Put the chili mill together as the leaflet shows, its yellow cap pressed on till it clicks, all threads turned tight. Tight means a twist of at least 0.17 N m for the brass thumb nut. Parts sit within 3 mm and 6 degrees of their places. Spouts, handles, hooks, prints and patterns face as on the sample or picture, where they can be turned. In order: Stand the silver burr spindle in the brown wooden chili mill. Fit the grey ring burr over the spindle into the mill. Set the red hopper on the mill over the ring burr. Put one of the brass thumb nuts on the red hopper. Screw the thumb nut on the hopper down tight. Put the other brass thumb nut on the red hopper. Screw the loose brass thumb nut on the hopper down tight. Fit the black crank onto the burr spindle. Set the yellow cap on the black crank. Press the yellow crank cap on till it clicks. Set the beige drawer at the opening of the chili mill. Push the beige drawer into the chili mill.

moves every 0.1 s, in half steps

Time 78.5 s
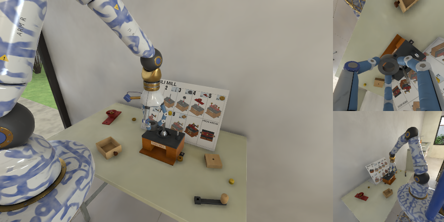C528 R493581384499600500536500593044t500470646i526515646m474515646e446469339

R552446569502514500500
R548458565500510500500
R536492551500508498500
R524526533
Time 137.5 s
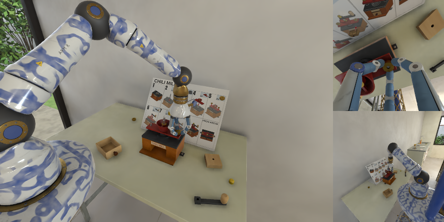C528 R520599392500600501512500401019t500482645i517506646m488512646e451494374

R494498501500536500500t500516492i472491483m522482484
R494498501500536500500i471493483m520481484
R494498501500536500500i471495483m519480484
R496498503500538502500i470497484m518479485
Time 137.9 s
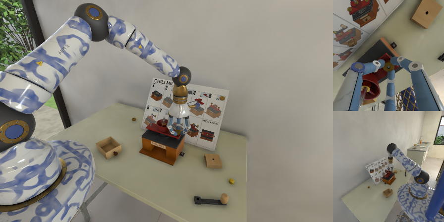C528 R520599392501600500486501401019t500482645i518503646m491514645e450495376

R496498503500536502500i469498483m516477485
R496498503500522500500i468499483m515476485
Ri468500483m514474485
Rt501516492i469497482
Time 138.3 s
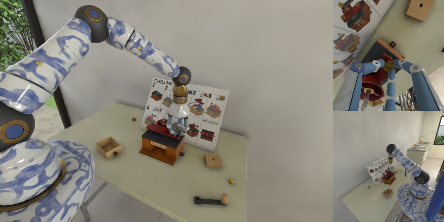C528 R520599392501600500473500404019t500482645i513512646m491514645e449496377

R496498503t501516492i473489483m512474486
Rt501512494i480491488m513481489
Rt500504498i493497497m504494497
R496496503t500500499i500501500m500501500
Rt500499500i501501500m499501500
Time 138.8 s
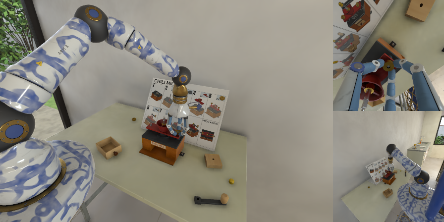C528 R519599392501600500473500404021t500481645i515512647m491515645e449496377

Rt500498500m498500500
R498498502t500498500i500501499m497500500
Rt500495500i503502499m493501500
Rt500496501i505501499m489500501
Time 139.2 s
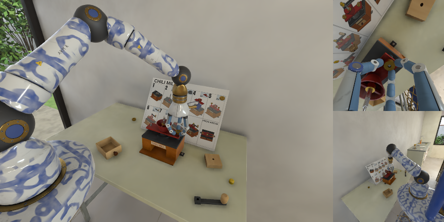C528 R519599392501600500473500404028t500478645i518514647m488515645e449496377

Ri505500499m491499501
R500496500t500497501i505500500m492499501
R500478500t500497501
R500454502m497500500
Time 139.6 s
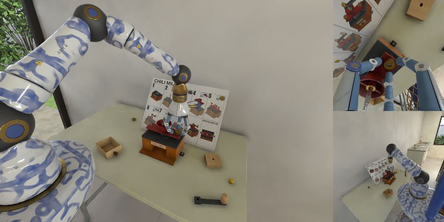C528 R519597392500600500473500404038t500473646i524514646m478514646e448495377

R497430506
R490418517502498500500
R471424541506494499500
R452440562510490497500
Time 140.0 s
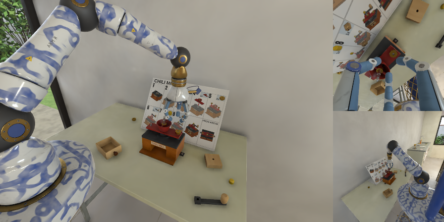C528 R516581397501600503475503403040t500472647i524514646m476515646e442488373

R436482575515486496500
R430524576521482495500e456480496
R428550572525480491500e462484495
R425562563528480489500e473484491
